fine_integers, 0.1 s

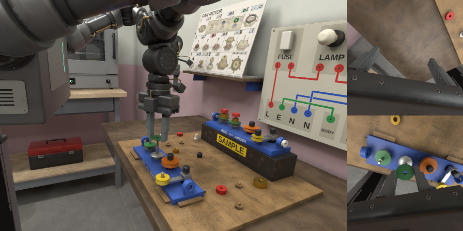R 401 -132 103, 0 0 -100, 65 -76 0, 38. L 546 261 175, 0 0 -100, -64 -77 0, 110. Camera 271 -692 316, 29 92 -26, 96 -29 5
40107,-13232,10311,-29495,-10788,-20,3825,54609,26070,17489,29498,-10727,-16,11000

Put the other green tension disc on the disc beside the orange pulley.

40224,-13225,10097,-29505,-10788,-22,2863,54615,26087,17475,29496,-10722,-18,11000
